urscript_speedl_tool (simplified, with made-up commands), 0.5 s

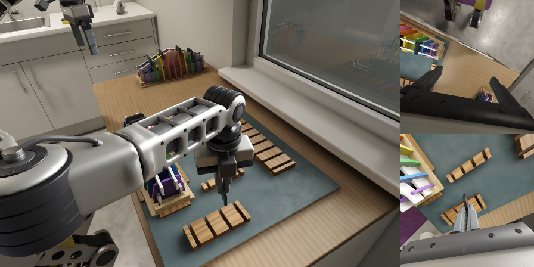R 27 428 355, 0 100 0, 99 0 17, 5. L -371 235 774, 0 100 0, -64 0 77, 110. Base. Camera 528, -3 61 79, 100 5 0

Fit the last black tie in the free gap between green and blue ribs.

right: speedl(in_tool([0.070, -0.110, -0.056, 0.00, 0.01, 0.98]), a=5)
right: rq_move(255)
left: speedl(in_tool([0.000, 0.000, 0.000, 0.00, 0.00, 0.00]), a=5)
left: rq_move(0)
set_base([0.000, 0.000, 0.000])
